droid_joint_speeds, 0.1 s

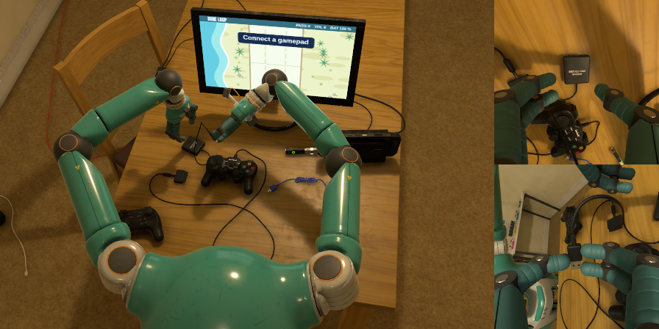R joints 113 35 -55 58 136 -87 73, 533 89 923, -51 72 -48, 66 -4 -75, 11, tips 0 -16 129, 12 12 131, -12 12 130. L joints 126 65 -81 86 -83 86 21, 616 192 863, 13 -1 -99, 87 -48 12, 45, tips 0 31 145, 12 -32 147, -12 -30 146. Torso joints 307. Base. Camera -332 -149 2097, 55 10 -83, 8 -99 -6

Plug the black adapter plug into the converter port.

[0.00, 0.00, 0.00, 0.01, 0.00, 0.01, 0.01, 1.00, 0.000, 0.000, 0.000, 0.000, -0.013, -0.009, 0.000, 0.000, 0.000, 0.26, 0.36, 0.21, 0.56, -0.11, 0.08, 0.05, 0.81, 0.000, -0.029, 0.000, 0.000, 0.040, 0.000, 0.000, 0.032, 0.000, 0.000, 0.000, 0.000, 0.00]
